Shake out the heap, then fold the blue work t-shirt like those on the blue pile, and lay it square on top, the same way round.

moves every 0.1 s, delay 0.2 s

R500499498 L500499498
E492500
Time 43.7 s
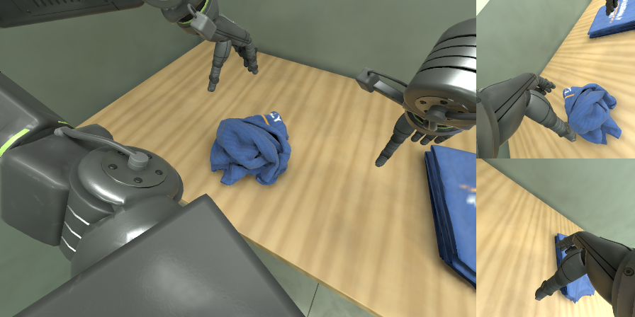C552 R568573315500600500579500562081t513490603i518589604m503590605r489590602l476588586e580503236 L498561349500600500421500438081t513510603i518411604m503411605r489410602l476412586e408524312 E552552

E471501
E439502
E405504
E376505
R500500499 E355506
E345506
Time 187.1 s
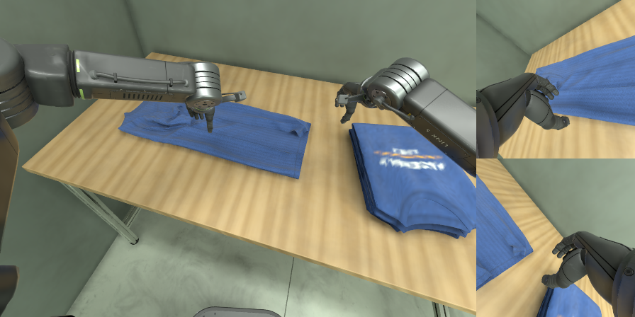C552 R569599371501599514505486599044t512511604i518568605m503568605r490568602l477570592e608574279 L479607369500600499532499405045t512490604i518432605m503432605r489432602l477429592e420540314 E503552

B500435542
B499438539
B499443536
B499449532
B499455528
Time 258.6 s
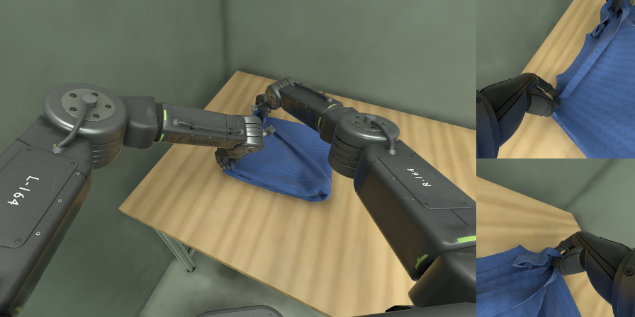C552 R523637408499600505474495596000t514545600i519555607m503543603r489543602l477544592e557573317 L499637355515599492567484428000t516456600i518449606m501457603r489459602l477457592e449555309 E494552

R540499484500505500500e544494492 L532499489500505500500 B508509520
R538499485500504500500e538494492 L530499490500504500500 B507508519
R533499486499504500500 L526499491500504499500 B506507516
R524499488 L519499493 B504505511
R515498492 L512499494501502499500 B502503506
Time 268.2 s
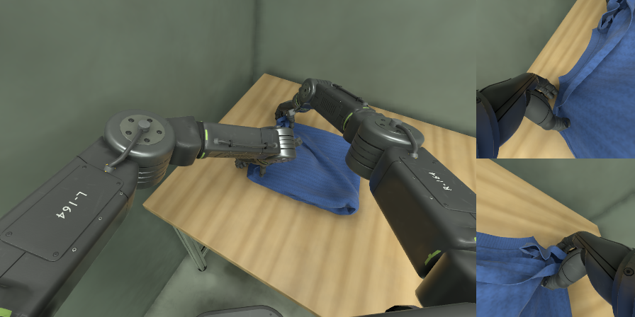C552 R542641403505600492450509586050t512507605i517570606m503571605r489571602l477573592e562575316 L513641354505600494565492424050t513492604i518430606m503430606r489429602l477428592e463565307 E494552

R499503498t501504500i500499500r500496500l500495500 Lt500495500i500502499m500502499r500506500l500506500
Rt501515498i500493499m500496499r500495500l500494500 L500503499t501486499i500506499m500504499
Rt502526495i500487498m500493498 Lt501479497i500510499m500505499
Rt503531493i500484498m500491499r500496500l500497500 Li500509499m500505499r500503500l500503500
Rt503527493i500487498m500491499r500494500l500495500 Lt501483497i500508500m500506500r500505500l500505500
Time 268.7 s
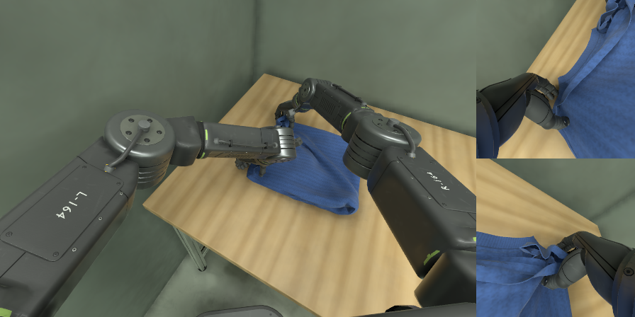C551 R542641403505600492450509586044t512511604i517566605m503568605r489567602l477567592e561575317 L513641354505600494565492424042t513488604i517434605m503433605r489434602l477433592e463565307 E494552

Rt502512497i500493499r500493500l500493500 Lt501492499m500505500r500506500l500506500
Rt500502500i500497500m500497500l500496500 Lt501497500i500502500m500503500r500504500l500503500
Rt500492503i500503501m500502501r500501500l500501500 Lt500504501i500497500m500499500r500499500l500499500
Rt499485504i500507501m500505501r500505500l500505500 L498503500t500509502i500494501m500497501r500495500l500495500
R500503499t499483504i500507501m500505501r500506500l500505500 Lt500510502m500497501
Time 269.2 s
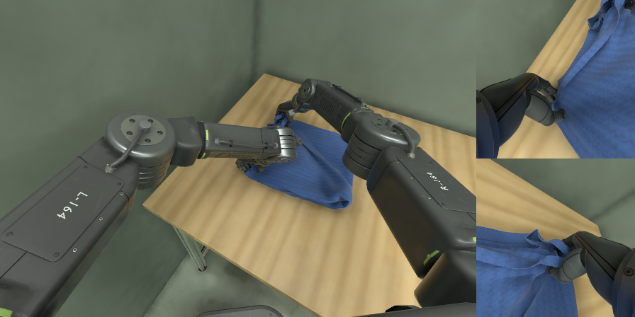C551 R542641403504600492450509586014t513531601i518557605m503559604r489559602l477561592e561575317 L513641354505600494565492424024t513476603i517441605m503439605r489440602l476439592e463565307 E494552

Rt500482503i500505500 Lt500510501i500497500
Rt500482502 Lt500510501m500499500
R501503497t500483502m500501500 Lt500511501
Rt500490501i500499500m500499500r500498500l500499500 Lt500506501i500501500m500502500r500502500l500501500
Rt501502500m500499500r500494500l500495500 Lt500498500i500502500r500506500l500506500
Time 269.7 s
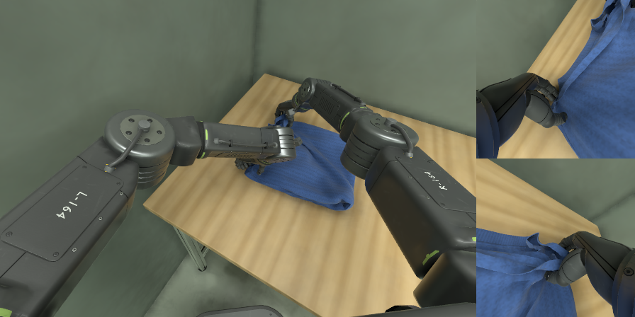C552 R542641403504600492450509586034t512517604i518564605m503564605r489565603l477566592e560575316 L513641354505600494565492424034t513482604i518436605m503436605r489436602l476434592e463565307 E494552

Rt501500500i500500501m500499500r500497500l500498500 Lt501490499i500505500m500503499
Rt501504500i500498500m500499500r500497500l500497500 Lt502484497i500508499m500504499
Rt501514498i500493499m500496499r500497500l500497500 Lt502485497m500504499r500502500
Rt500502501i500497500m500497501r500500499l500499500 Lt502483496i500507498m500505499r500502500l501502500
Rt500507499i500496499m500498500r500497500l500497500 Lt501490498i500504499r500503500l501503500
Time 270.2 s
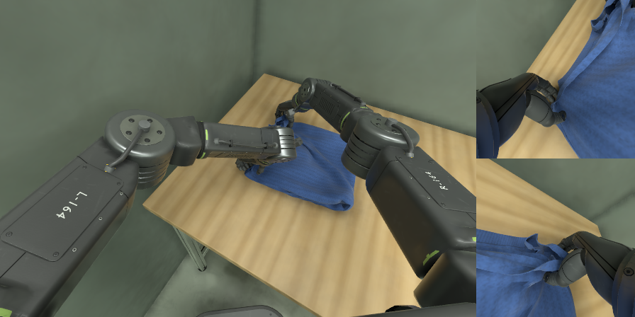C551 R542641403505600492450509586034t513516604i518563605m503563605r489560603l477562592e560575317 L513641354505600494565492424023t513477603i517442605m503440605r489441602l476440592e463565307 E494552

Rt501519495i499490498m500495499r500496500l500496500 Lt500497500i500502500m500502500r500504500l500504500
Rt502526492i499486497m500493498 Lt500500501i500500501l500503500
Rt503525491i500488497m500493498r500497500l500497500 Lt500501501l500501500
Rt502516495i500492498m500494499r500496500l500496500 Lt499507502i500499501m500499501r501499500l500498500
R499503499t502510497r500495500l500495500 Lt500503501i500501500r501502500l500501500
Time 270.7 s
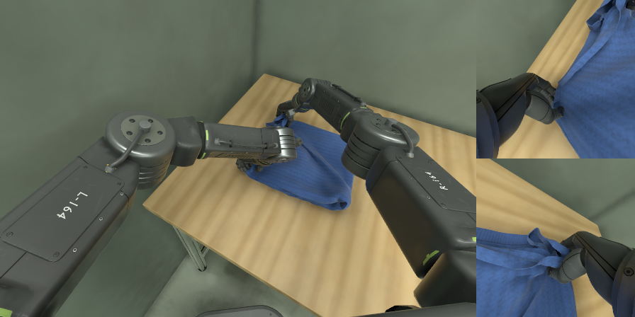C551 R542641403505600492450509586009t513532601i517551604m503555604r489556602l477557592e560575317 L513641354505600494565492424015t513471603i518444605m503443604r489445603l477444592e463565307 E494552

Rt501508498i500494499 Lt500496500i500504499m500501500l500502500
Ri500493498m500496499r500496500l500496500 Lt501487496i500509497m500505498l500503500
Rm500497500 Lt502478491i500513496m500507498r500502499
Rt502514495i499490497m500495499 Lt504467481i499519492m500510496r500502499l500502500
Rt502515494r500499500l501499500 Lt505471481i499519492m501509496r500502500
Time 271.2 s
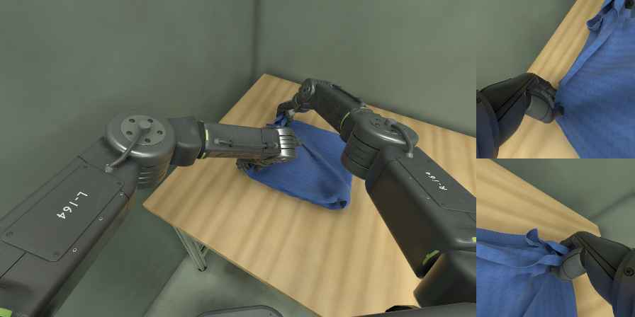C551 R542641403504600492450509586005t513533601i518550604m503552604r489549602l476551592e560575317 L513641354505600494565492424006t513465601i518448604m503446604r490447602l477446592e463565308 E494552

Rt504527485i499483493m500492497r500499500l501499500 Lt505474483i499519492m501509497r500502500l500502500
Rt504528484i499482492m501491496r500498500l500498500 L499502499t505474482i500520492r500502500l500502500
Rt504526486i499483493m501492497l500498500 Lt505474483m500509497r500502500l500502500
Rt503523489i497485494r500497500l500498500 L499503499t505476484r500502500l500502500
Rt502520491i496486495m500494498l500498500 Lt504478487i503519493r500502500
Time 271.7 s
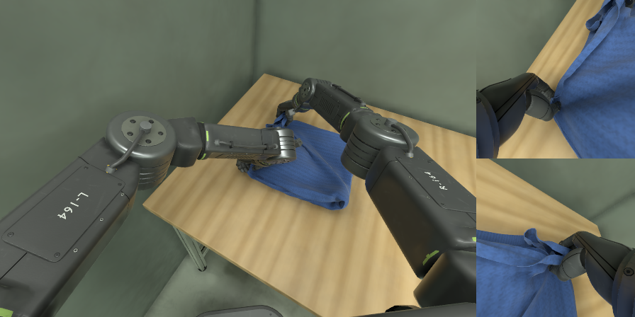C551 R542641403504600492450509586002t514535601i520549605m504550604r489548603l477549592e560575317 L513641354505600494565493424000t513460600i513448604m504448604r490450602l477448592e463565307 E494552

R499503497t501516493i497488495r501497499l500498500 Lt504480489i503518494m500508498l500502500
Rt501512496i500489497m500496499 Lt503482491i503516495m500507498r500502500
R500503498t501510497i499491497 L500504500
Rt502517493i499486495m500494498 Lt503479488i501518493m501509497r500502500l500501500
Rt502519491i499485494m500493497r500497500l500499500 L500503499i500519493r500502500l500501500
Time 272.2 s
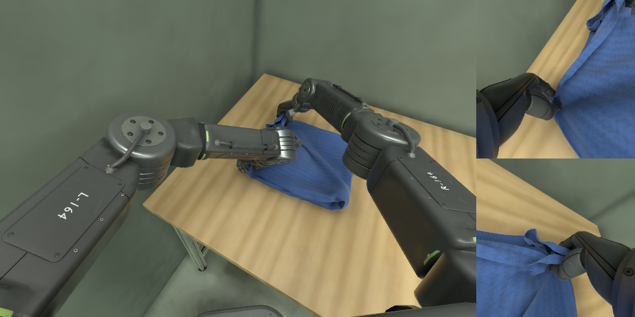C551 R542641403504600492450509586003t513534602i518550606m504549605r490546603l477546592e561575317 L513641354505600494565493424000t514461601i516448605m503449605r490452602l477451592e463565307 E494552

Rt505530482i498479490m500490495 Lt505472480i500524489m501511495
Rt506534477i498476488m501488494 Lt505470479m501512495l500501500
R499504498i497476488 Li501524489r500502499
Rt505534477
Ri498475488r500498499l500499500 Li499525488m500513494l500501500
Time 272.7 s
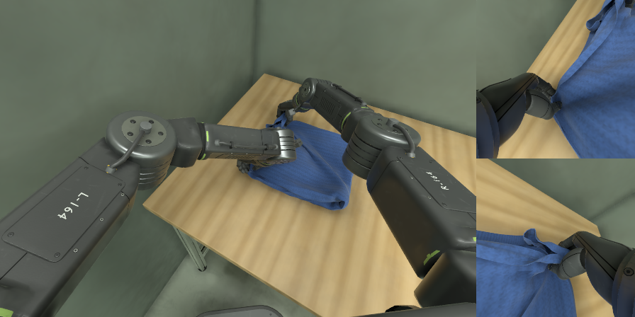C551 R542641403504600492450509586001t514535602i518550606m504548605r489545603l477545592e561575317 L513641354505600494565493424000t515460601i518448605m504449605r490453603l476453592e464565307 E494552

R499503498m500488494 Lt504470478
Rr500498499
Rt505534476i498475487
Lr500501500
hold
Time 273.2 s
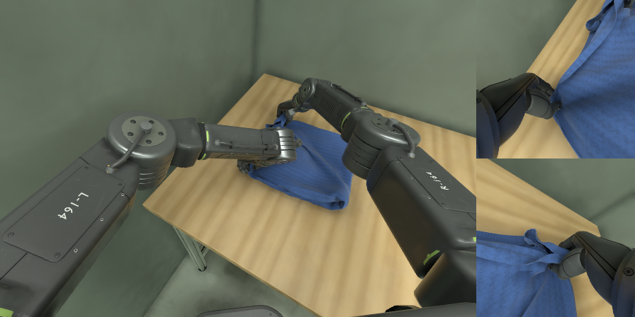C551 R542641403504600492450509586001t514535602i518550606m504548605r489544603l477544592e561575317 L513641354505600494565493424000t514460601i516448605m502449605r489455602l476453592e463565307 E494552

Ri498474487
Lr500501500
hold
Rm500487494
Rt505535477r500498499
R500500498l500499500e497498500 L499500499e500499499
R500493498t506535476r501497499e497491500 L499493499e500492499
R500483498e499482500 L499483499e500483500
R499472498t506535476e504475500 L499472499i500526488e499474500
R499466496i498473486e507472500 L499466498r500501500e499471501
R499465496e504472500 L499466498l501501500e499471500
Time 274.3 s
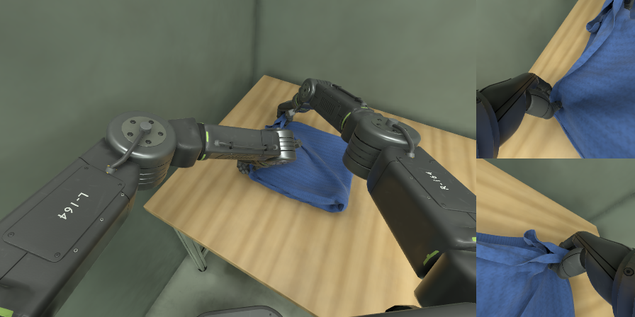C552 R542642402504600492450509586001t514535602i518550606m503548605r489543603l477543592e561576315 L513642353505600494565492424000t514460601i516448606m502450605r489455602l476453592e463566306 E494552

R500469496l500499500e500473500 L499470499t504469478e501474500
R499473497e496475500 L499474499e502476499
R499474497e495475500 L499475499m502513494e502476499
R498472497e496474500 L499473499i499527487r500501500e501474499
R499472496e495474500 L499474499e501475499
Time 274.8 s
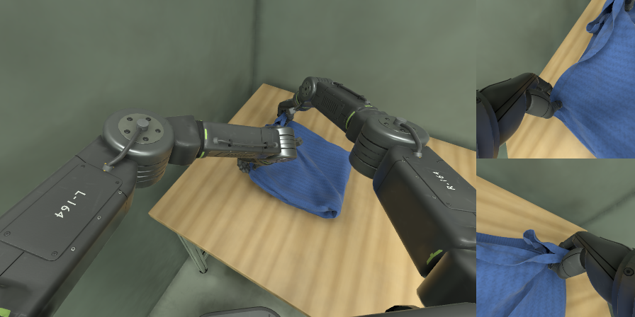C552 R542640402504600492450509586001t514536602i518550606m503548605r489543603l476542592e563575315 L513640353505600494565492424000t515460601i518448606m502450605r489456602l477454592e463565307 E494552

R499477496e487476501 L499479498t504469477e503478498
Re487484501 L499487498
hold
hold
hold
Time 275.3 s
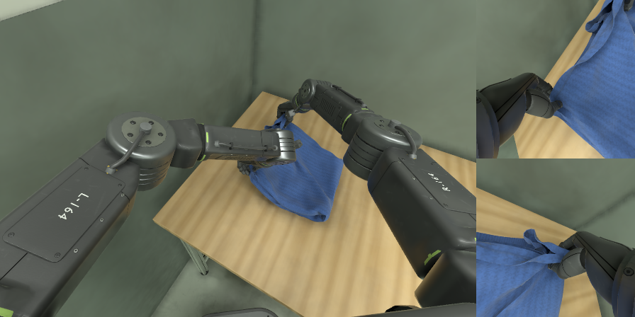C552 R542642402504600492450509586001t514536602i518550606m503548605r489543603l476542592e561576316 L513643353505600494565492424000t515460601i517448606m504450605r489457602l477454592e463566306 E494552

hold
L499499499
hold
R499497497 L499498499
R499493497e496495501 L499494498e501496500
R499485497e497487501 L499486498e501488500
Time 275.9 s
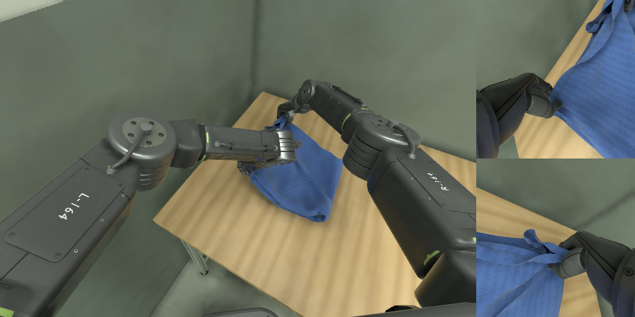C552 R542642402504600492450509586001t514536602i518550606m503548605r489543603l476542592e561575315 L513642353505600494565492424000t515460601i517448606m504450605r489457602l477454592e463566306 E494552

R500475496e502479500 L499476499e500479500
R499466496e504473500 L499468499e499472500
R499466495e503472500 L499467498e500472500
R499467496e500471500 L499469498e500472500
R499470496e497472500 L499471498e501473500
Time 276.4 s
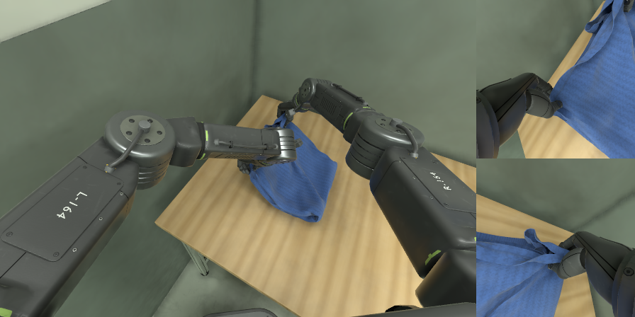C552 R542640402504600492450509586001t514536602i518550606m503548605r489543603l476542592e563574315 L513641353505600494565492424000t515460601i517448606m504450605r489457602l477454592e463565306 E494552

R499471497e495472501 L499472499e501473499
R499475497e490475501 L499476499e502476499
R499483496e488482501 L499484499e502484499
R499491496e490491500
hold
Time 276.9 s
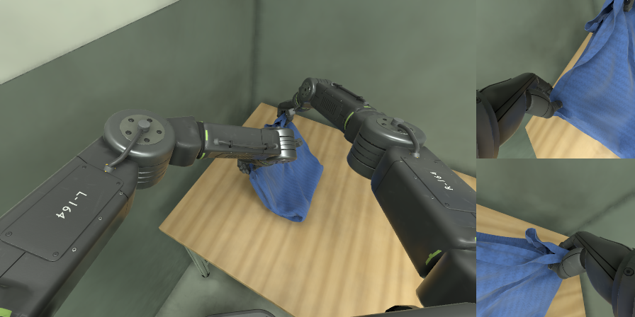C552 R542641402504600492450509586001t514536602i518550606m503548605r489543603l476542592e563575315 L513641353505600494565492424000t515460601i517448606m504450605r489457602l477454592e463566306 E494552

hold
hold
hold
hold
R500494495 L499496497
R502491494501500501500 L500493496501501499500
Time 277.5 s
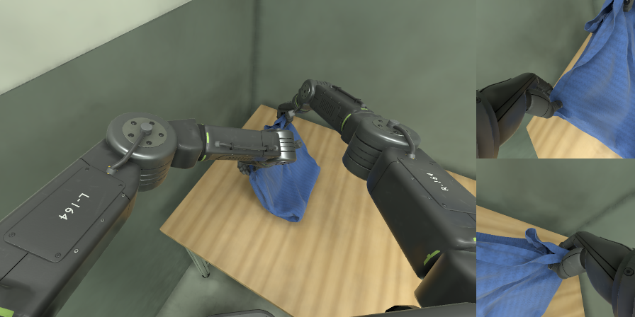C552 R542642402504600492450509586001t514536602i518550606m503548605r489543603l476542592e561575315 L513642353505600494565492424000t515460601i517448606m504450605r489457602l477454592e463566306 E494552

R505487492502499502500 L502488495501502498500
R507484490 L504484493501503498500
R508481489503499503500 L505481492501503498500
R509479488503499503500 L505479492501504498500
R509478488503499504500 L504478492501504497500
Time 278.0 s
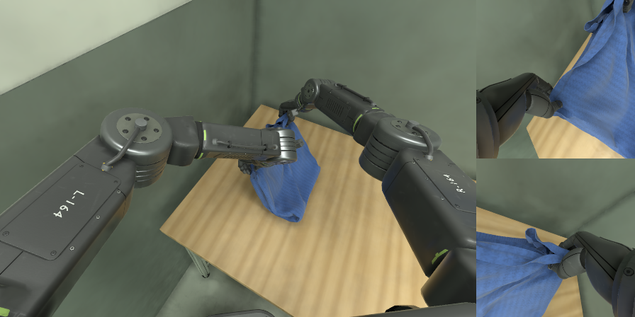C552 R544638401503600494449507586001t514536602i518550606m503548605r489543603l476542592e573574313 L514639352506600495563492423000t515460601i517448606m504450605r489457602l477454592e461563307 E494552

R509477488503499504500m501487494 L504478492502504497500
R509477488503499504500 L504478492502504497500e495484503
R510478488503499504500t505535476r500497499e525491490 L504478492502504497500e495483503
R510478488503499504500t505536476i498472486m504488494 L504478492501504497500e496484502
R509478488503499504500 L503478492501504497500e495486502
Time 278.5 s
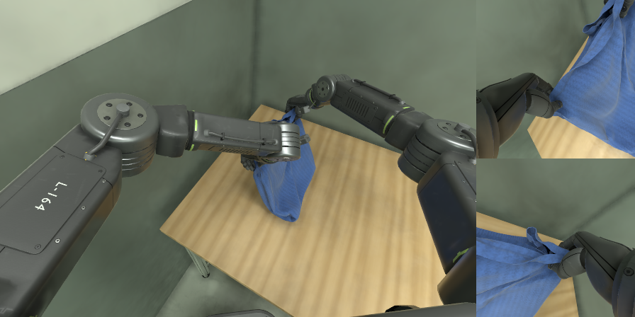C552 R547631397498600499448500585000t514536602i518550606m500546605r489543603l476542592e584571309 L516631350509600497559492419000t515460601i517448606m504450605r489457602l477454592e458558308 E494552

R508478487502499504500 L503479493502504499500e495486501
R508478488502499504500t505535475m501486493 L502479493502504500500e500483500
R509477488502500504500r500498500 L503478493503504501500e501479499
R509478488502500504500l500499500 L503478492503504501500e503480499
R509478487503500504500t505536475i498470485 L503478492504504501500e501479498
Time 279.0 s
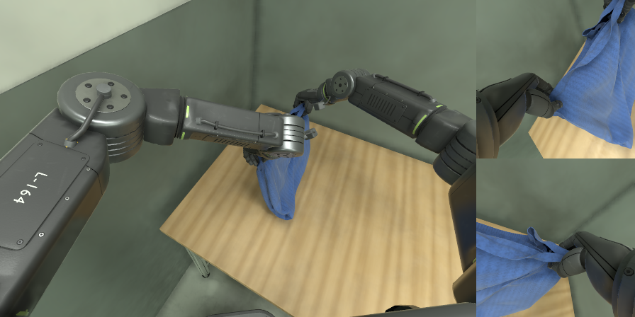C552 R551622393493600503447494585000t514537603i518551607m503548606r489541602l476542592e595568304 L518622347512599499553493416000t515460601i517448606m504450605r489457602l477454592e456551309 E494552

R509478487503500504500 L502478493504504501500e502480498
R508478487502500504500 L501479493504504501500e502481498
R508479487502501504500m504486493 L500479493504504502500e502480497
R508479487502501504500r501498499 L500479494504504502500e501482497
R509480487503501503500 L499479495504504502500e501483497
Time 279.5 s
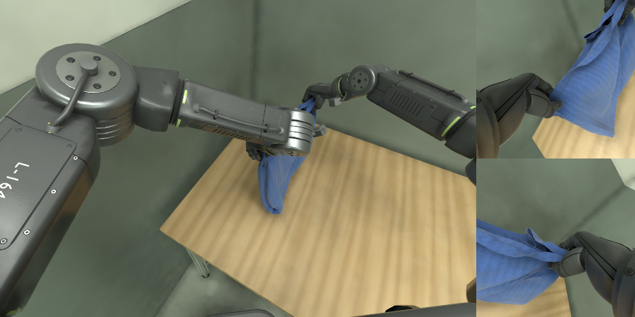C552 R555613389487599507448488584000t514536603i518551607m500547606r489541603l476541592e603565299 L519614345510599503549498413000t515459601i517448606m504450605r489457602l477454592e456542308 E494552

R509479487503500504500t506537474l500499500 L499479495504504502500e500482496
R508480487503501504500i498469485 L498480496504504502500e500482496
R507480486503501504500 L497480496504504503500e500481495
R506480486504502504500 L495480497505504504500e500482495
R506480485504502504500i498469484m504486492r500498500 L494481497505505504500e500483495
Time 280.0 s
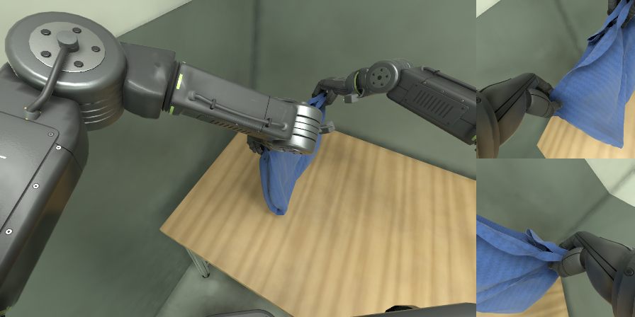C552 R559605384482598511449481584000t514537603i518551607m500546606r489541603l476541592e609562292 L519606343508599509543505410000t515459601i517447606m504450605r489457602l477454592e456534307 E494552

R505480484504502505500 L494481498505505504500e498483495
R504481484504502505500 L493481498505505504500e498484495
R503482484505502505500m502485492 L492482498505504504500e497485495
R503483484504501504500m502485492 L492483498505504504500e496486495
R503484485504501504500 L492484499504504503500e497487495
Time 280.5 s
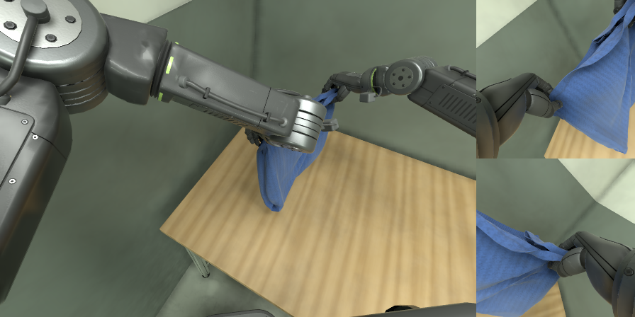C552 R561598379476596517453474584000t514536603i518551607m502547606r489539603l476540592e615560285 L517598343503599515537513408000t515459601i517447606m504450605r489457602l477454592e456526305 E494552

R502487487503501503500 L493487499503503503500e496490496
R501490490502501503500 L494489500503502502500
hold
hold
hold
